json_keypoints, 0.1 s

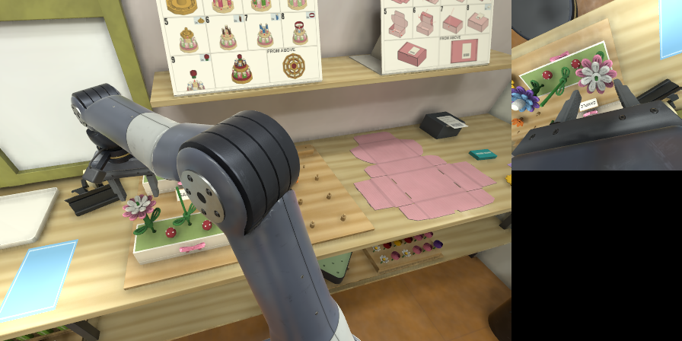R 479 306 210, 2 1 -100, 5 100 1, 64. Base. Head -14 41. Camera 22 134 634, 73 -18 -66, -24 -97 0
{"arm": {"points": [476.4, 304.0, 330.4, 477.0, 263.8, 209.8, 481.3, 347.4, 211.0]}, "base": [0.0, 0.0, 0.000], "head": [-0.247, 0.719]}

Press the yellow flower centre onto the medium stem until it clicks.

{"arm": {"points": [499.6, 279.2, 331.5, 500.4, 251.8, 211.1, 504.0, 309.5, 211.9]}, "base": [-0.1, 0.2, 0.000]}
